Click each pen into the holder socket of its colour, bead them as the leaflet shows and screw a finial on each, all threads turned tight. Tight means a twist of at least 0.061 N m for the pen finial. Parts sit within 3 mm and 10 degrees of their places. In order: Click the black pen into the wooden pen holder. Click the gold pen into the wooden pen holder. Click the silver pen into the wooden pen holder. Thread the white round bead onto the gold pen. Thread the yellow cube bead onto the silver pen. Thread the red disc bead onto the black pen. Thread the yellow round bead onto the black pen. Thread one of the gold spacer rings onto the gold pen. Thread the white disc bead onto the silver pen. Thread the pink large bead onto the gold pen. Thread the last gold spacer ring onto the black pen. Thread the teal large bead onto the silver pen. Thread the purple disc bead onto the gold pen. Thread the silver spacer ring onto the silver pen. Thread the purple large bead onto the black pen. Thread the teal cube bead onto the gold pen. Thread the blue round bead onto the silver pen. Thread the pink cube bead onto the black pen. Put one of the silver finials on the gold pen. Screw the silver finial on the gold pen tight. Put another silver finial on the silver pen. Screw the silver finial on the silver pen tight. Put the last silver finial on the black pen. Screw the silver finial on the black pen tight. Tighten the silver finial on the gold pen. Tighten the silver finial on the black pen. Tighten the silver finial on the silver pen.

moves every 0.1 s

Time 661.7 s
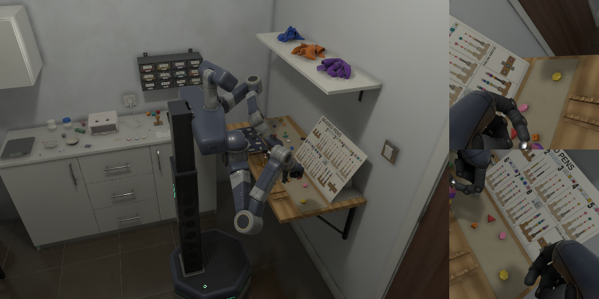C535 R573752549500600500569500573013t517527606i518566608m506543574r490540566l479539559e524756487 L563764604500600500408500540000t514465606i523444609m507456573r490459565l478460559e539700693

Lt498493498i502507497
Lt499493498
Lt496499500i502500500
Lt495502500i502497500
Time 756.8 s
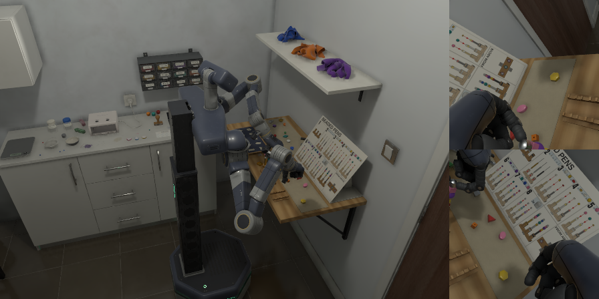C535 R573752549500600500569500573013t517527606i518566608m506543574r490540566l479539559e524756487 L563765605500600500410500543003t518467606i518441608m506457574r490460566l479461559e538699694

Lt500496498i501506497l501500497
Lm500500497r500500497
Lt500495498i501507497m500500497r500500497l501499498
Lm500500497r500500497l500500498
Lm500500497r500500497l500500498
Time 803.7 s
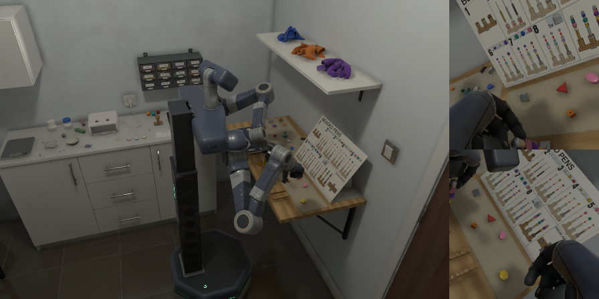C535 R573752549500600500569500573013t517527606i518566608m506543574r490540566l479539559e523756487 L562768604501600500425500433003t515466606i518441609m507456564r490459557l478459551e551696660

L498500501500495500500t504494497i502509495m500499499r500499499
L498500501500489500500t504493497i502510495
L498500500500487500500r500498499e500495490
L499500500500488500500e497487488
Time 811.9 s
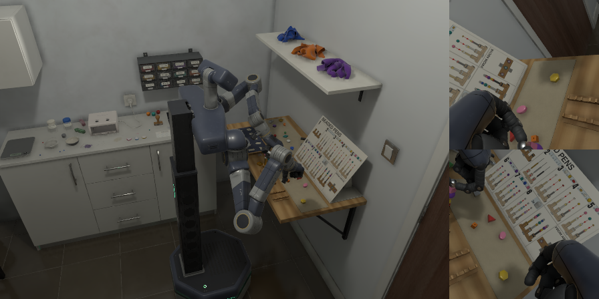C535 R573752549500600500569500573013t517527606i518566608m506543574r490540566l479539559e523756487 L563765604500600500410500543001t521465606i518443608m506455563r490457556l478458551e538698694

Lt500504501i500496500
Lt500505501i499496500
Lt498503500i499494500m500501505r500502504l501502503
L499500500i499494500m500502507r500501504l500501503
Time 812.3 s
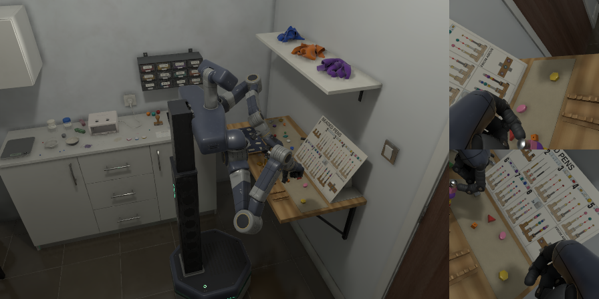C535 R573752549500600500569500573013t517527606i518566608m506543574r490540566l479539559e523756487 L563765605500600500410500543008t521470606i518438608m506455563r490458557l478458552e538698694

Lt497500500i499496500m500501508r500502507l501502505
Li500500499m500500506l500501503
Li500502500m500500505r500500504l500500502
Lr500500502l500500502
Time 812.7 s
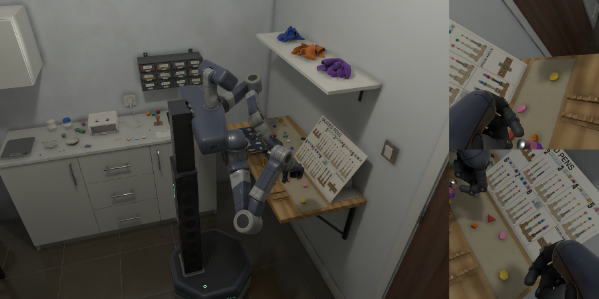C535 R573752549500600500569500573013t517527606i518566608m506543574r490540566l479539559e523756487 L563765604500600500410500543009t518470606i517435608m506457572r490460563l478460556e538698694

Li500501500r500500502
hold
Lr500500502l500500501
hold
Ll501500501
hold
L498498500
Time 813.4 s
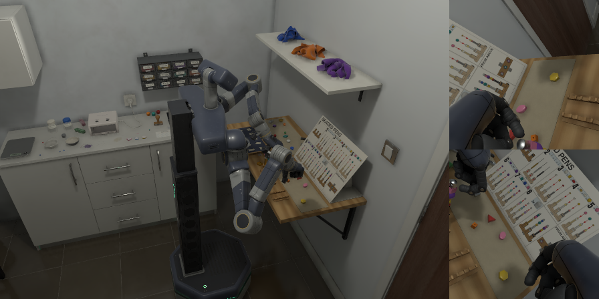C535 R573752549500600500569500573013t517527606i518566608m506543574r490540566l479539559e523756487 L563765604500600500410500543009t518470606i518436608m506457574r490459566l479460559e538698694

Ll500501501
hold
L499500501
hold
L499500501500492500500i500501500
L498500501500478500500e512493478
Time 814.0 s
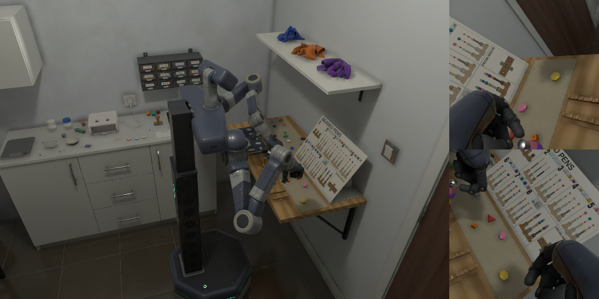C535 R573752549500600500569500573013t517527606i518566608m506543574r490540566l479539559e523756487 L563765604500600500408500538009t518470606i518436608m506457574r490459566l478461560e539698692

L497499500500468500500
L498499499500465500500e518494462
L498500500500465500500
L497500501500465500500e514500462
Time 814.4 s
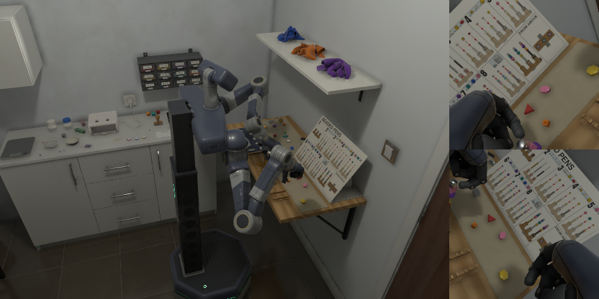C535 R573752548500600500569500573013t517527606i518566608m506543574r490540566l479539559e523756487 L562765604500600499401500489008t518470606i518436608m506457574r490459566l478461560e546695677

L497499501501473500500
L498499500501487500500
hold
hold
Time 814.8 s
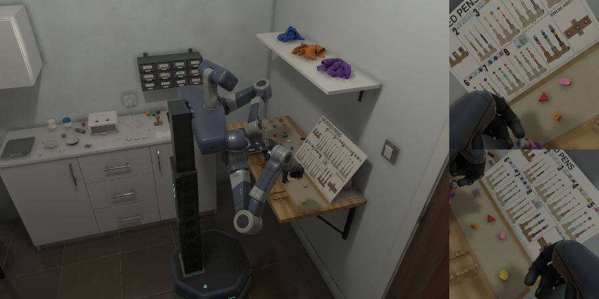C535 R573752549500600500569500573013t517527606i518566608m506543574r490540566l479539559e523756487 L562765604500600500407500464008t518470606i518436608m506457574r490459566l478461560e549696669

L499500502t500496500i501504500
L500499503t500495500i501505500
L500499502i501505500
Li500505500
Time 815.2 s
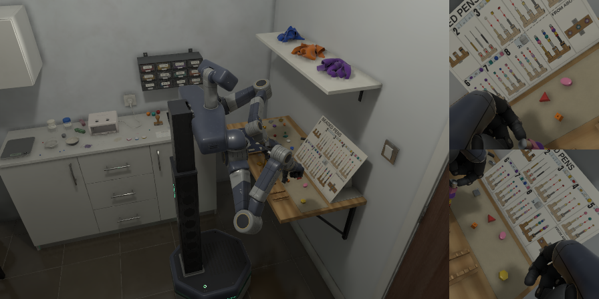C535 R573752549500600500569500573013t517527606i518566608m506543574r490540566l479539559e523756487 L562765605500600500406500465002t518466607i519440608m506457574r490459566l478461560e549696670

Lt499503500i500505500
Lt500497497i501506497m500500499r500500498l501499499
Lt501489493i502511492m500500497r500500497l501500497
Lt502483491i503515489
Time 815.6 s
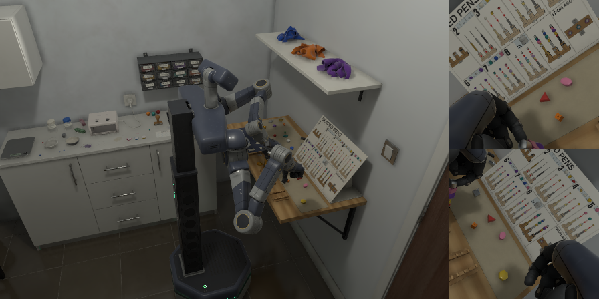C535 R573752549500600500569500573013t517527606i518566608m506543574r490540566l479539559e523756487 L562765605500600500406500465000t517465605i518443607m506457572r490460564l479461558e549696670

Lt502485492m500500497r500500497l501500497
Lt502484491i503516490m500500497r500500497l501500497
Lm500500497
Lm500500497r500500497l500500498
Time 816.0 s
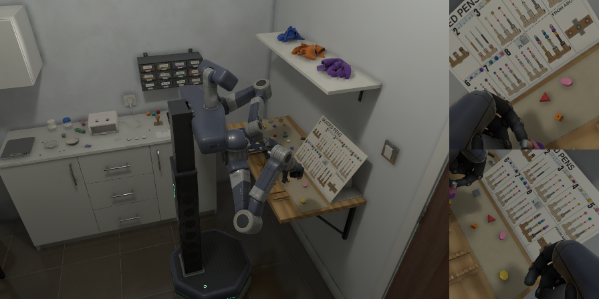C535 R573752549500600500569500573013t517527606i518566608m506543574r490540566l479539559e523756487 L562765605500600500407500465000t518465606i520443608m506457568r490460561l479461555e549696670

L499500500500503500500m500500497l500500498
L499500500500517500500e494497517
L499500500499531500500m500500497r500499497l500499498
L500500500499538500500e484503542
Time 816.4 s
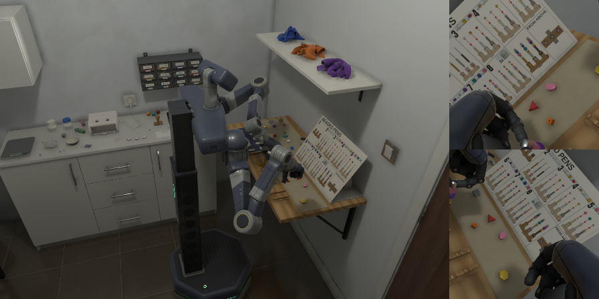C535 R573752549500600500569500573013t517527606i518566608m506543574r490540566l479539559e523756487 L562765605500600500400500495000t519465606i519443608m506457565r490459558l479460553e546695677

L500500500500537500500
L499500500500523499500i503517489m500499498r500499498l500499499
hold
hold
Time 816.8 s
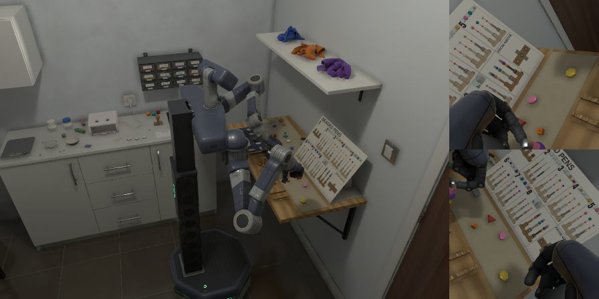C535 R573752549500600500569500573013t517527606i518566608m506543574r490540566l479539559e523756487 L563765605501600500403501523001t520465606i518443608m506456563r490458556l478459551e542697688

L498500500m500499500r500498499l500499500
L498500500500502500500
L499500500500515501500e491501514
L499500500500525501500
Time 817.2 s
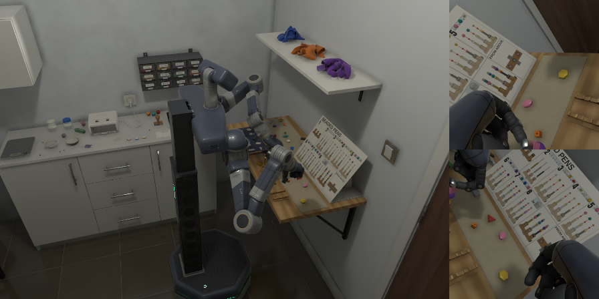C535 R573752549500600500569500573013t517527606i518566608m506543574r490540566l479539559e523756487 L563765605500600500407500537001t521465606i518443608m506455563r490457556l478458551e540697691

L499500500499519500500
hold
L498500499500501500500
hold
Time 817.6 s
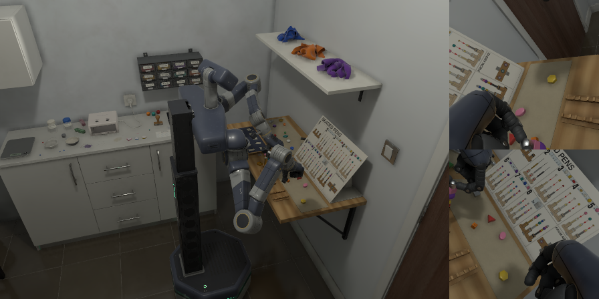C535 R573752549500600500569500573013t517527606i518566608m506543574r490540566l479539559e523756487 L563765605500600499412501548001t521465606i518443608m506455563r490457556l478458551e537698696

L497500500500502500500
L497500500500514500500
L498500499501525501500e489503516
L498500499500519501500t498485491i504517488
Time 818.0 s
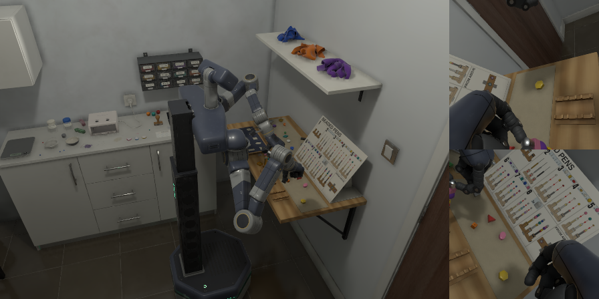C535 R573752549500600500569500573013t517527606i518566608m506543574r490540566l479539559e523756487 L564765605500600500425500567000t520464606i518443608m506455563r490457556l478458551e534699699

L497500499500507500500
hold
hold
L497500499500513500500
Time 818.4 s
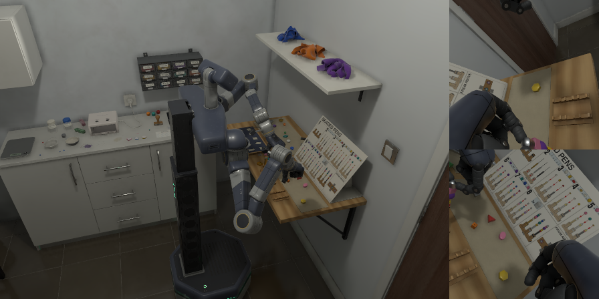C535 R573752549500600500569500573013t517527606i518566608m506543574r490540566l479539559e523756487 L564765605500600500429501570000t519464605i518443608m506455563r490457556l478458551e533700700

L497500499500523500500
L498500499500517500500
L497500499
hold
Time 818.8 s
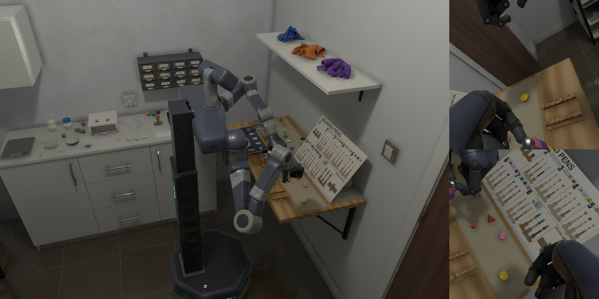C535 R573752549500600500569500573013t517527606i518566608m506543574r490540566l479539559e523756487 L564765605501600499444501583000t519464605i518443608m506455563r490457556l478458551e532703703

hold
L498499500500500500500
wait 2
Lt498486492i504517487
Lt499491496i503511493
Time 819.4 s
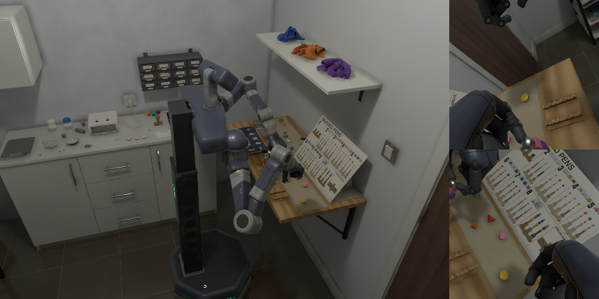C535 R573752549500600500569500573013t517527606i518566608m506543574r490540566l479539559e523756487 L564765605501600499444501583000t519464605i518443608m506455563r490457556l478458551e532704703

Lt500498499i501502499
Lt501502500i498499500
Lt501508502i495493502
Lt501508501i497493501
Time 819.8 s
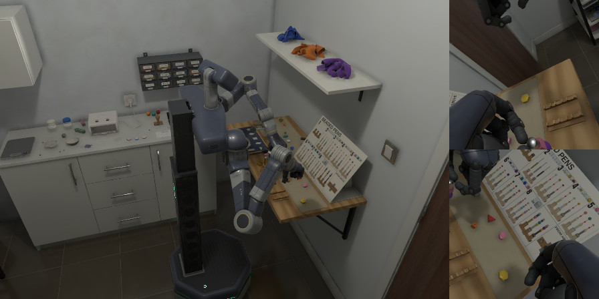C535 R573752549500600500569500573013t517527606i518566608m506543574r490540566l479539559e523756487 L564764604501600499445501583000t517464605i519443608m506455563r490457556l478458551e532704703

Lt501507501i498492500m500501502r500501501l500501501
Li499494500m500501505r500501502l500500503
Lm500502507r500502506l501502505
Lt499502502m500501507r500501504l501501503
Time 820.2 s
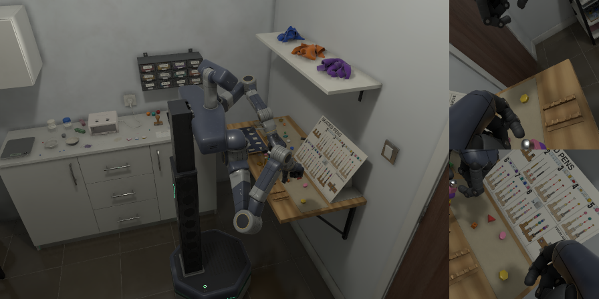C535 R573752549500600500569500573013t517527606i518566608m506543574r490540566l479539559e523756487 L564764604501600499444501583008t519469605i517436608m506456568r490458558l478459554e532703703

Lm500500506r500502506l501503504
Lt498502502r500501505
hold
Li500501499m500500501l500500501
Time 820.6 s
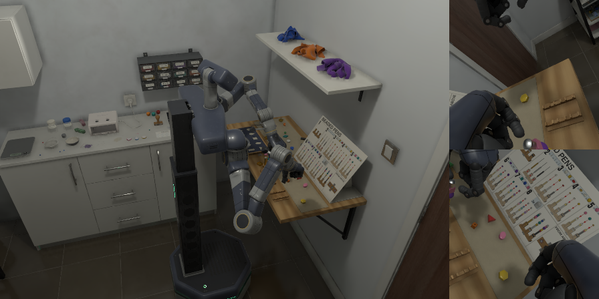C535 R573752549500600500569500573013t517527606i518566608m506543574r490540566l479539559e523756487 L564764604501600500444501583009t518470607i517435608m506457573r490460565l479462558e532703703

Lt498502500m500500501r500500501l500499501
hold
Ll500499501
Lt498502500
hold
Lt497502501
hold
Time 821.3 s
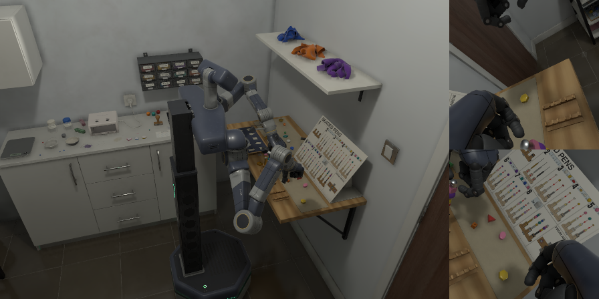C535 R573752549500600500569500573013t517527606i518566608m506543574r490540566l479539559e523756487 L564764604501600500444501583008t518470606i518436608m506457574r490460566l478461559e532703703

L499501502500495500500t497506501i500497500e501504500
L497502502500480501500t497507501e507513496
L496502502500469501500e513522492
L498500501499477499500e511519491
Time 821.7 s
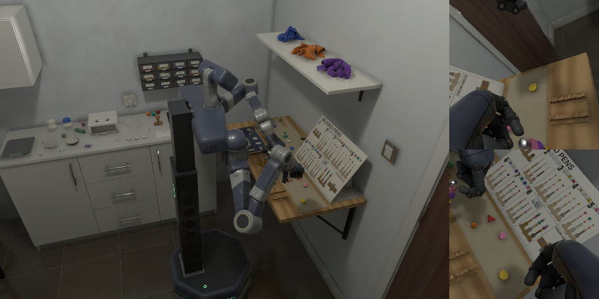C535 R573752549500600500569500573013t517527606i518566608m506543574r490540566l479539559e523756487 L563765605499600500425499566016t515475607i518433608m506457574r490460566l478461559e535708701

L498499500499491499500t502499499
Lt502497499
hold
L499499500500500500500t501497500i500502500
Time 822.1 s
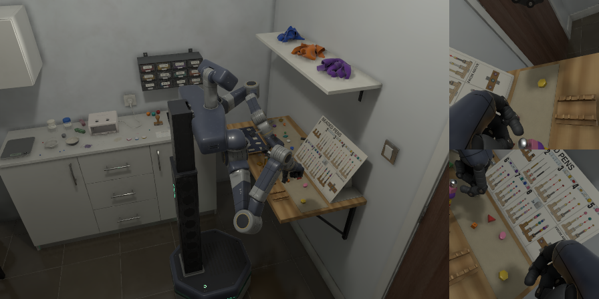C535 R573752549500600500569500573013t517527606i518566608m506543574r490540566l479539559e523756487 L563765605500600499420501559014t517474606i518433608m506457574r490460566l478461559e536710700

L499499500500498500500t501498499i500503499
L499499501500497500500t501499500i500501500
L498500501500495500500t500498499i500502499
L498500501500493500500t500500501i500500501
